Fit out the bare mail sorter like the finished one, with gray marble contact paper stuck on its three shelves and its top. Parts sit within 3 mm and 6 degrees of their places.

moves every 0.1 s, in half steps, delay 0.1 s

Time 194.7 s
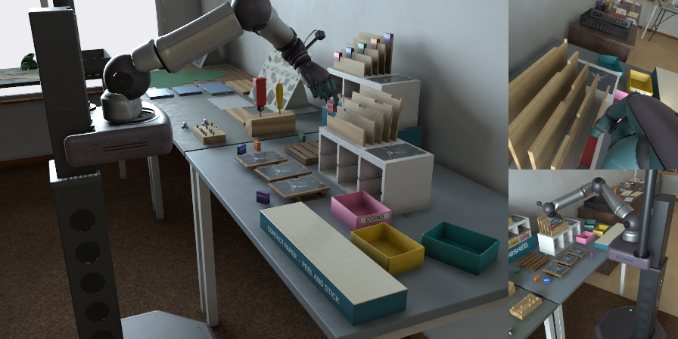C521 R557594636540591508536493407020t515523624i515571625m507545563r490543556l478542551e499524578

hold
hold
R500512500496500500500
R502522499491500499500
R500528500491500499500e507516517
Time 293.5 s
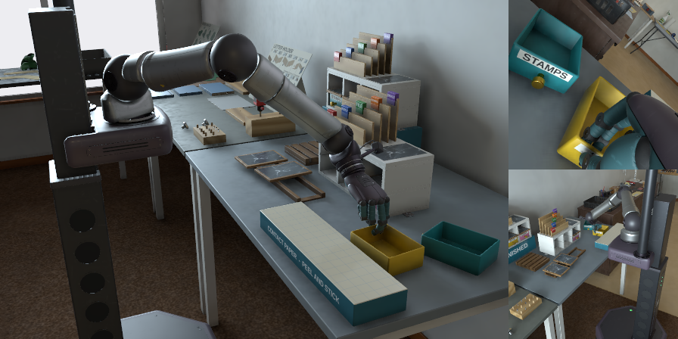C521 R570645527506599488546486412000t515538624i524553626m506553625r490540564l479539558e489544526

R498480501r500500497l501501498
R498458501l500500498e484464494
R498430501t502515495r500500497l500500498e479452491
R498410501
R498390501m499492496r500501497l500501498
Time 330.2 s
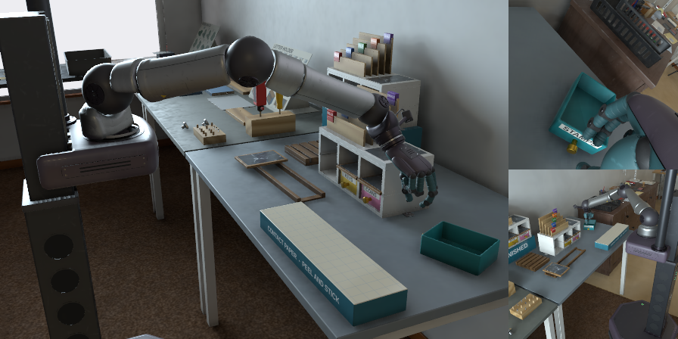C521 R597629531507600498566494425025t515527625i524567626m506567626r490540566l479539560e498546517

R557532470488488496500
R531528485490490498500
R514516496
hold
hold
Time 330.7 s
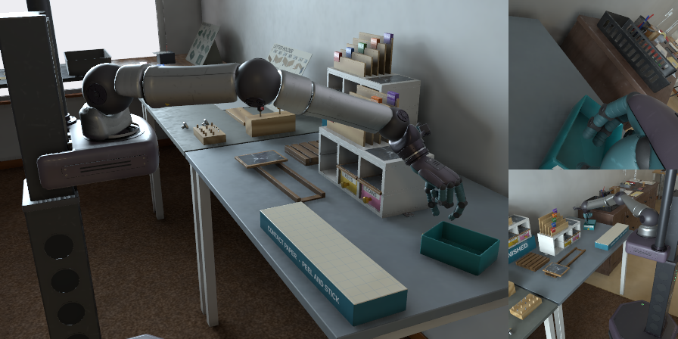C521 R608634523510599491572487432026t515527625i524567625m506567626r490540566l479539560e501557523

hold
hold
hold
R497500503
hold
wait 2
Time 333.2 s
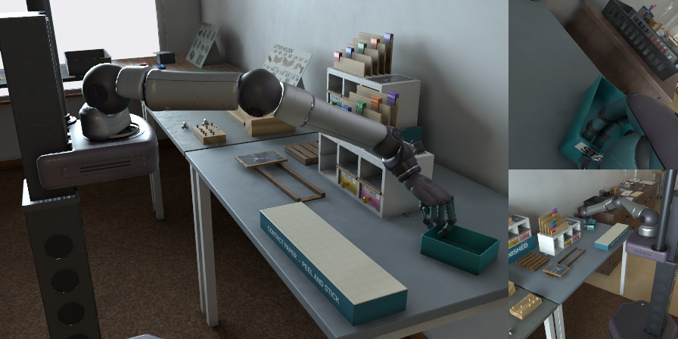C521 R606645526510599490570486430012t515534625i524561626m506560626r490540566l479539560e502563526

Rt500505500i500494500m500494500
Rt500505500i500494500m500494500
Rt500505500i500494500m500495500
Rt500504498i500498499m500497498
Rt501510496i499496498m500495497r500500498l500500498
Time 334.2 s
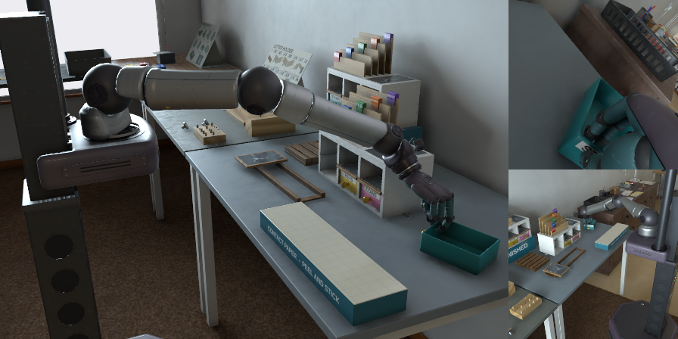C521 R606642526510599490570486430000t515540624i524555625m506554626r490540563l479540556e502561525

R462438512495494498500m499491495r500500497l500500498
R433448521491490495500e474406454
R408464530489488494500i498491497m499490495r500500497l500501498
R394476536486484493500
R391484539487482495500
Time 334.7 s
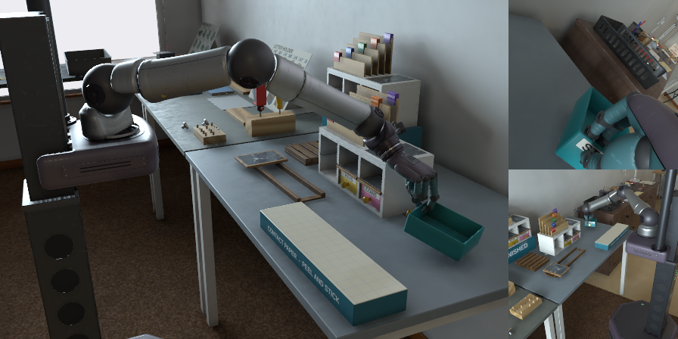C521 R595631529513598486573481435000t515541624i524555626m506554626r491540559l479540553e498546518

R390490542488480496500t501514495r499501498l500501498
R390494544490478496500
R392494547490476496500e472440490
R395494548490476498500r500502499e475448491
R396494552493474499500
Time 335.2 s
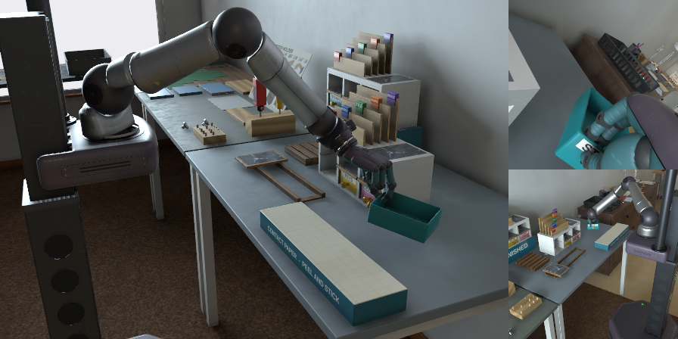C521 R572629538520596480581473449000t515540624i523555626m506554626r490541557l478541551e492530514

R399496555493472499500
R401496559495470498500
R403496562495470498500e483466505
R407496567496468500500
R410496570497466499500
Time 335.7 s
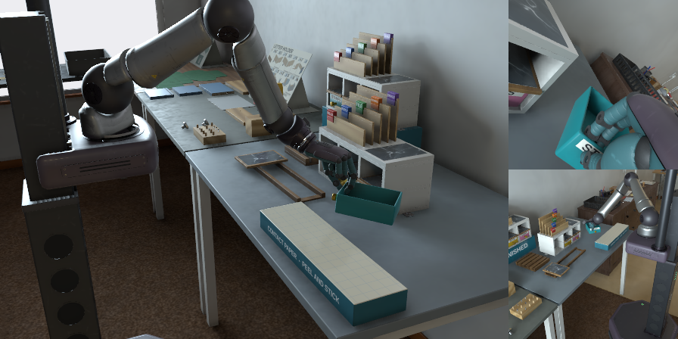C521 R552628550526595481590469468000t515540624i523555626m506554626r490542556l478541551e488523514

R414498575498464501500
R416498579500464500500e494480516
R422498583500464500500e497484519
R427500585502464499500e501490519
R430502588502464499500e504490526
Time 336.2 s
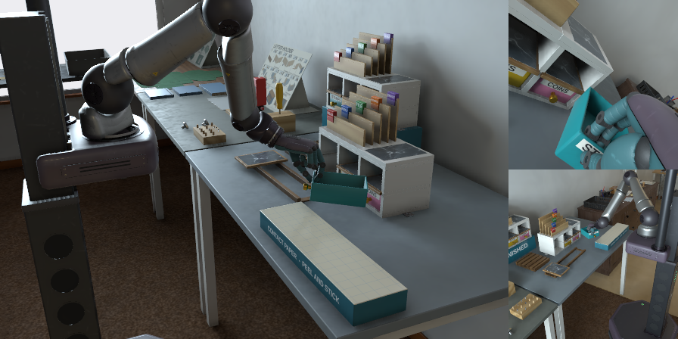C521 R535627567530595487595469493000t515540624i523555626m506554626r490542556l478541551e488520517

R434502591504464498500e507498527
R439504593504464498500e510502530
R445504597506462498500e513506531
R450508599506462498500e515510535
R453510600507462497500e517514536
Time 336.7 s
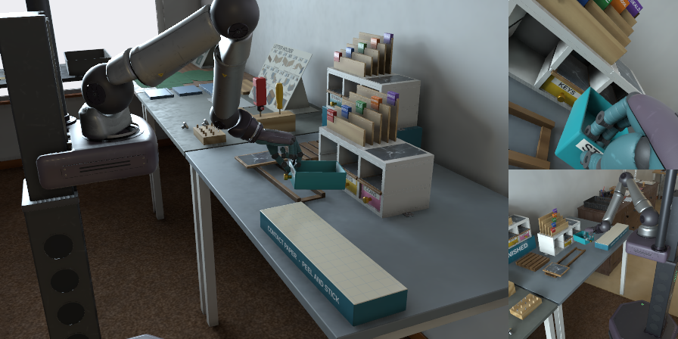C521 R522627587533594498593468517000t515540624i523555626m506554626r490542556l478541551e491522524

R458512602507462497500m500489494r500501500e518520538
R466514601508462494500
R474518598508462492500
R482522581506466493500
R493522561503470492500
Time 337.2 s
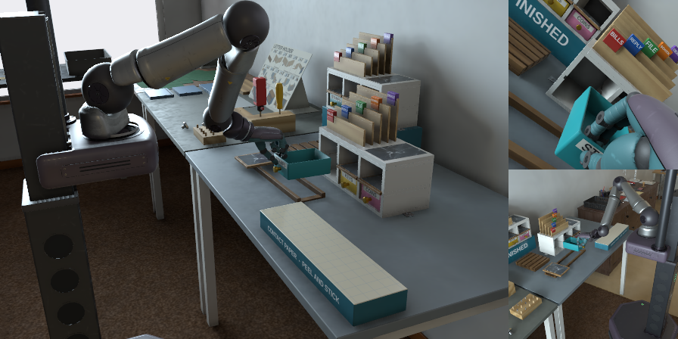C521 R515630609535593512584463540000t515540624i523555626m507554626r490543556l478541551e496528533

R500518537501476493500
hold
R500504504
hold
hold
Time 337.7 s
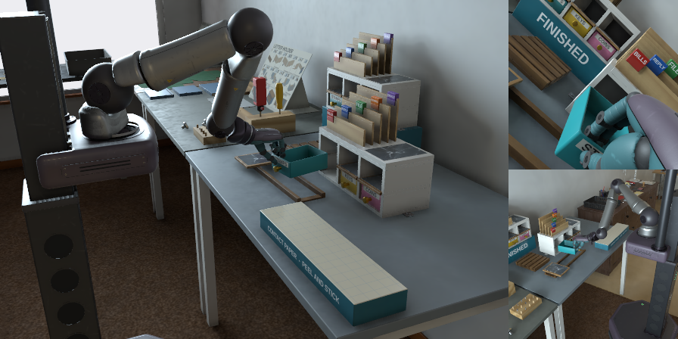C521 R515632616536592517577461551000t515540624i523555626m507554626r490543556l478541551e498532536

hold
hold
R498502496
R500502496
hold
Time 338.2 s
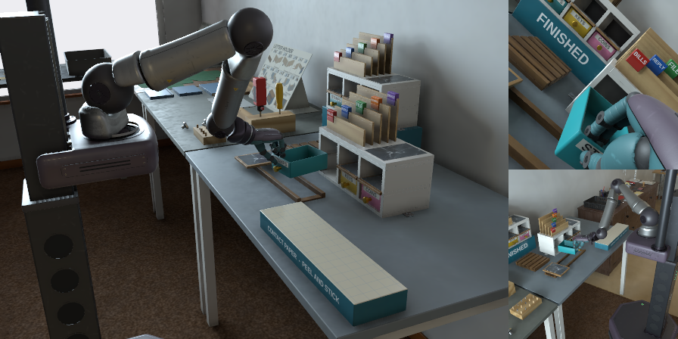C521 R514632616536592517577460550000t515540624i523555626m507554626r490543556l478541551e498532536

R499500498
hold
hold
R504512500502500499500e500502489
R512522502503498501500e503512486
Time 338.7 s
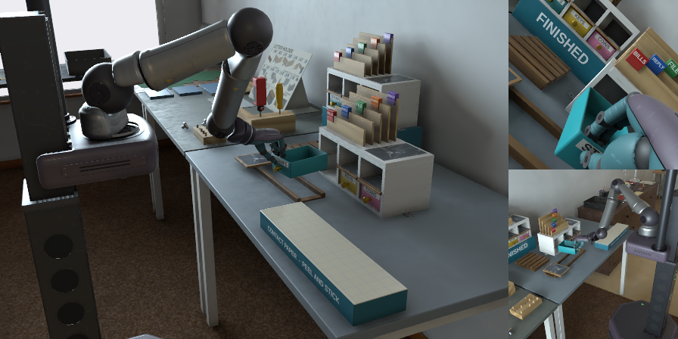C521 R515632616536592517577460550000t515540624i523555626m507554626r490543556l478541551e498532536

R518528501
R520524500503498501500
R520516502
R521508504
R521504504502500499500t502513495i499492497m498488493
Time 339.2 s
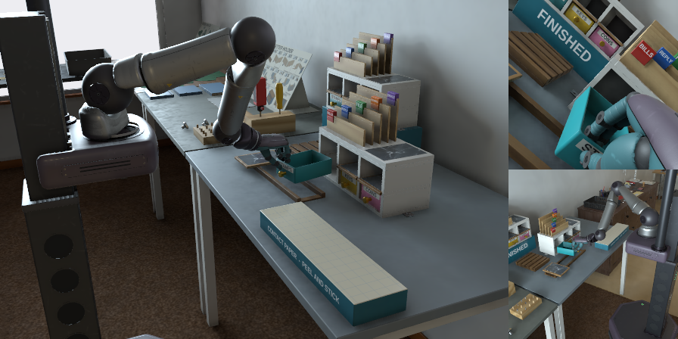C521 R519637616535592519577460551000t515540624i523555626m507554626r490543556l478541551e499537534

R520502500
R517502493
R514500486
R509500481
R507500480
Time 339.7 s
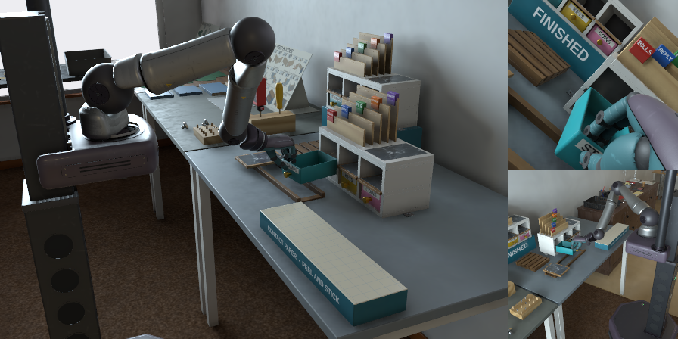C521 R523637616535592520577460550000t515540624i524555626m507554626r490543556l478541551e499537533

R505500491500506500500
R504500505500510500500
R502500516500514500500
R500502520500516500500
R498502522500518500500
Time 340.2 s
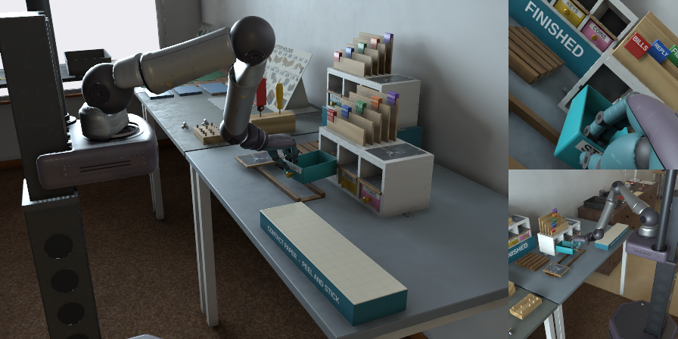C521 R524637616535592518579460546000t515539624i524554625m507554626r490543556l478541551e499536534

R498502522500516500500e504504531
R500500522499516498500
R504500520499512498500
R512500519499508498500
R518500518
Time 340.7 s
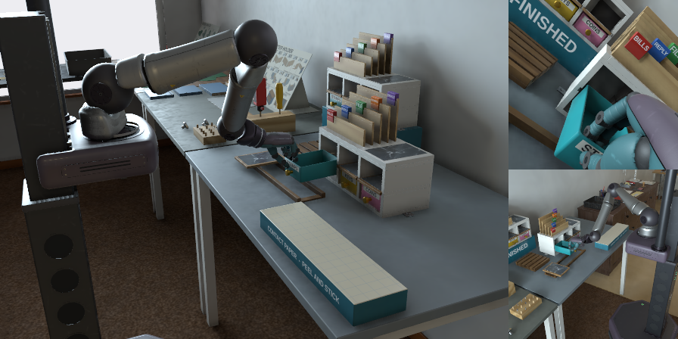C521 R524637620537592513584460538000t515539624i524554625m507554626r490543556l478541551e500539541

R515500511502502499500
R507500506
hold
hold
hold
R516500506500500500500
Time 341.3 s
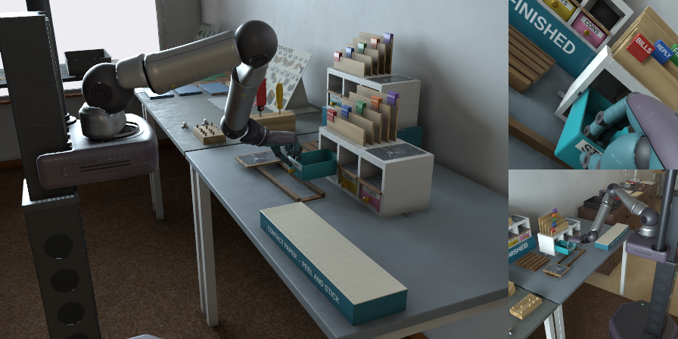C521 R527637622538592513584460536000t515539624i524554625m507554626r490543556l478541551e501539543

R534500514499502503500
R548500521
R553498523499504503500e498490510
R556498524499504503500e499494507
R553500523499504503500
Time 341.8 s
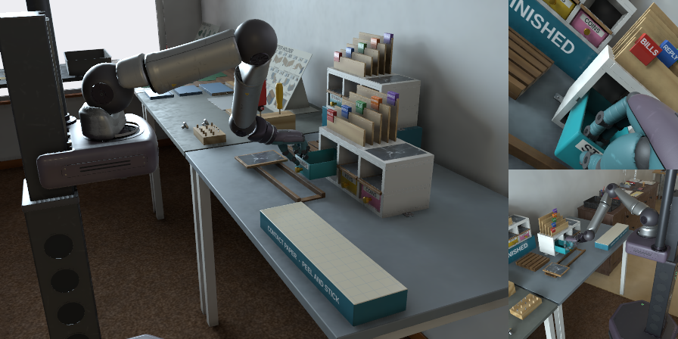C521 R533637625536592512585462536000t515539624i524554625m507554626r490543556l478541551e500539545

R547516519
R537530515
R527536508
R518530506
R508518503500500500500
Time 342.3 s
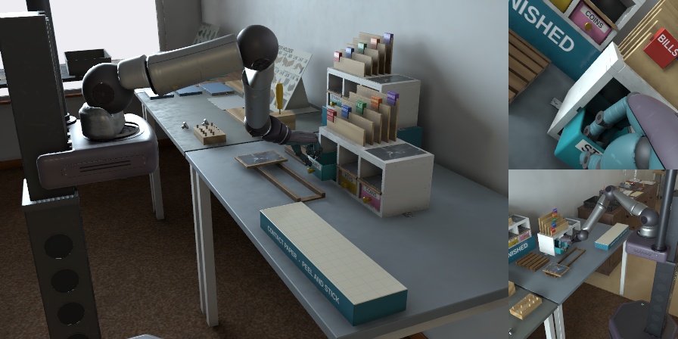C521 R543641629535593511587463534000t515539624i524554625m507554626r490543556l478541551e501543548

R503508501
hold
hold
hold
Rt501507498i499497499m499494497
Rt501500500i500499500m500499500
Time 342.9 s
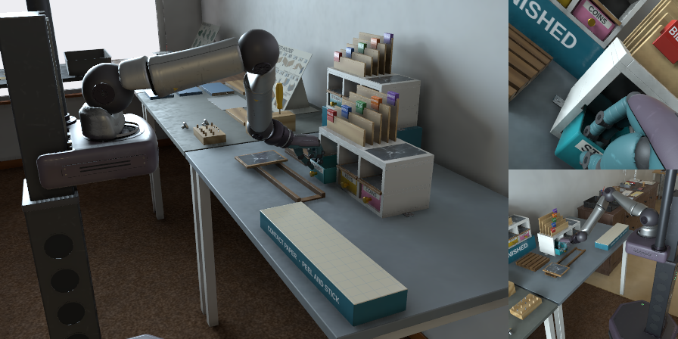C521 R544643630535593511587464534000t515539624i524554625m507554626r490543556l478541551e502545549

Rt500498500i500502500m500502500
Rt500496500i500504500m500504500
Rt500494500i500507500m500508499r500499502l500499501
Rt500493500i500506500r500500504l501497503
Rt500497500i500503500m500504500r500499505l500498505
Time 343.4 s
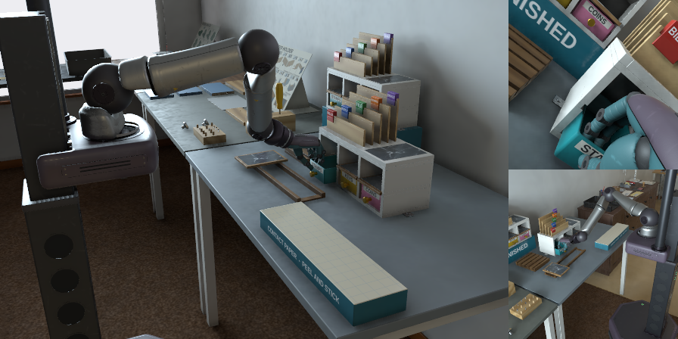C521 R544643630535593511587464534010t515534624i524560626m507560626r490543557l478541551e502545549

Rr500499503
R499500498503498497500i499500500r500497504l500500502
R499496498507496491500r500498503l500501503
R504494500512494482500r500498503
R510492502517494473500r500500502
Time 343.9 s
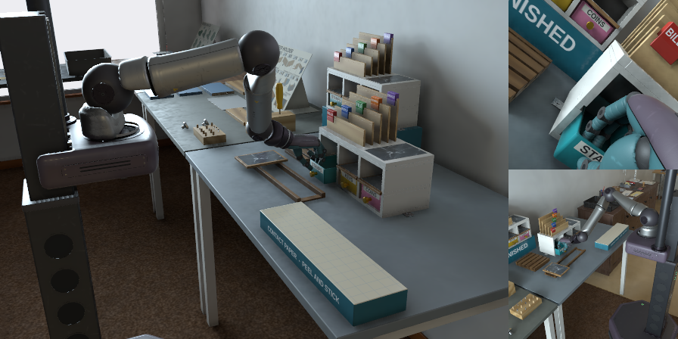C521 R544642630537592513585460535014t515532624i524562626m507562626r490540563l478539557e502545548

R520494507518496466500r500500502l501500501
R525498509519498462500l501499502e507554497
R528500510517500463500l500499501e506554504
R525500509513500469500l500499501e503542503
R523500508510500476500
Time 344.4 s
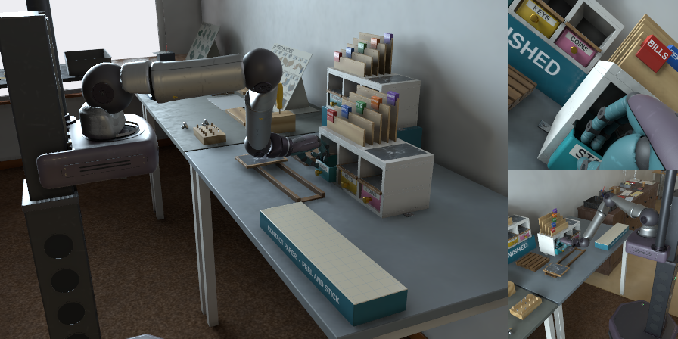C521 R550641632558578525572437530015t515532624i523562626m507562626r490540566l479539559e503555547

R520500507506500484500
R518502508506500489500
R518502506
R515502505504500494500
hold
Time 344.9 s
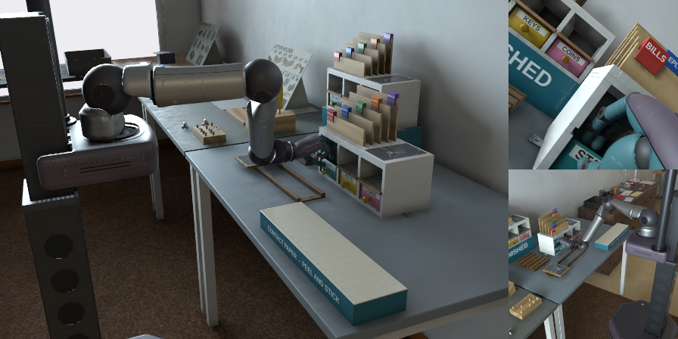C521 R554640634565571528565429527015t515532625i523562626m507562626r490540566l479539560e504561549

Rt500501500
Rt500502500
hold
Rt500504499
R502500499
R491494495
R479486491t501504499
R460480482
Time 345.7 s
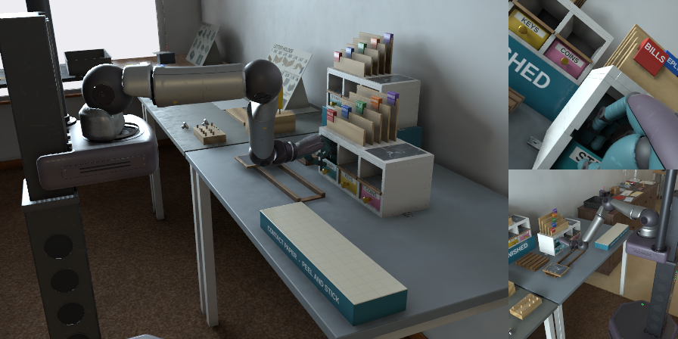C521 R554640634566570529564428527015t514532624i523562626m507562626r490540566l479539560e504562549

R442478476t501501500
R430474473t500499501
R428472472t500498501e499466472
R435472473
R450476478
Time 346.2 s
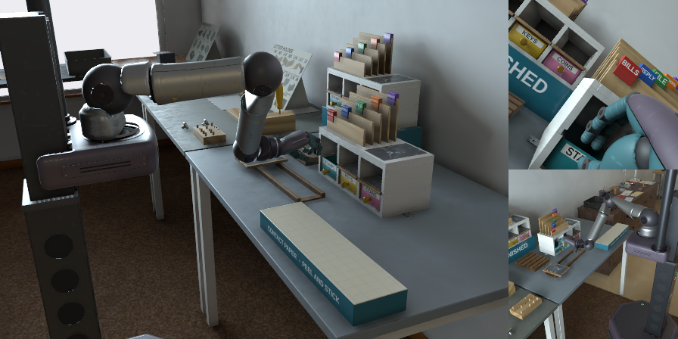C521 R542634629566569529564428527014t515533625i523562626m507562626r490540566l479539560e504557546

R468486485
hold
hold
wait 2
Rt500492501i501511501m500504500r500500501
Rt498470502i501534499m500523501r499502516l501500505
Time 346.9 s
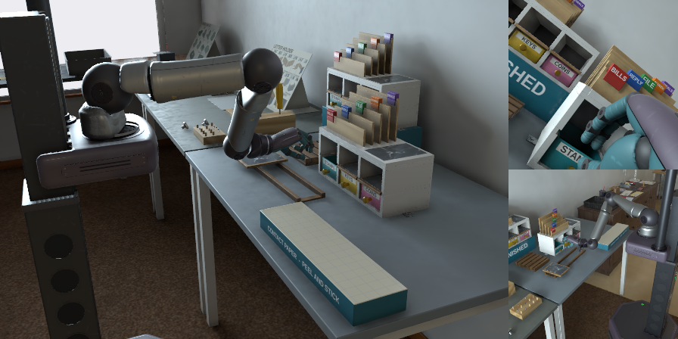C521 R537632627566569528564428527014t515533625i523562626m507562626r490540566l479539560e503554544

Rt498450495i500554490m499547495r496524542l499507530
Rt500442483i499555482m498559485r494564546l494541545
Rt500457480i496536483m497542485r495588522l489578525
Rt500477485i497518488r499570499l489577498
Rt501492493m499510493r503535489l496549479
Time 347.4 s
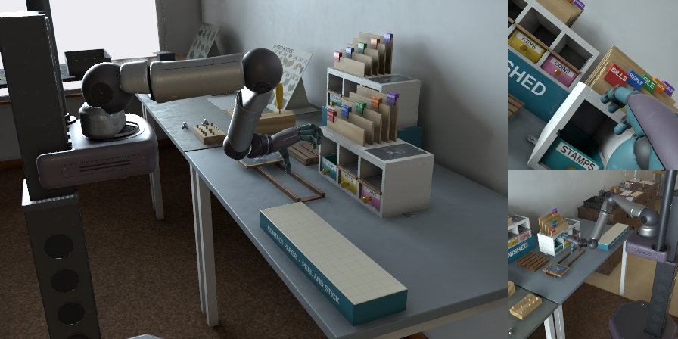C521 R537632627566570529564428527096t514468611i522626610m505623614r484610614l471593605e503554544

Rt502498497r503510494l501516487
R499496498t501503503i500494505m500494505r502494505l504496504
R500476496500500506500t501512509i500488510m500488510r500488510l503493507
R500454489503498512500i500488510l502491509
R500438480506498524500t500511508i500494505m500495504r500495504l501497503
